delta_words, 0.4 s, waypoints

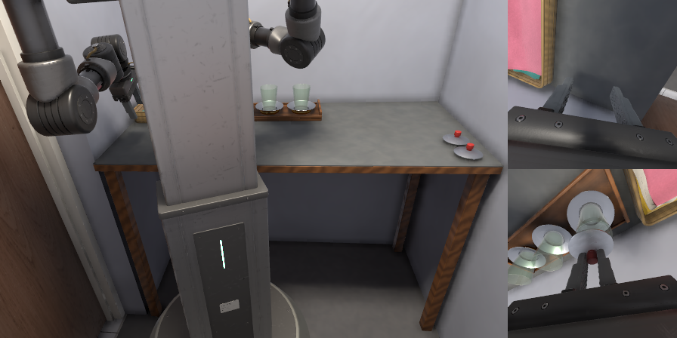R -80 354 1246, 17 93 33, -90 0 44, 17. L -395 380 1026, 3 94 34, -9 34 -94, 61. Base. Camera 511, -3 52 85, 100 5 0

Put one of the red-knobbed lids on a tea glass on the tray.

R left 7 away 2 tipaway 0 close 7 L right 0 B500500500
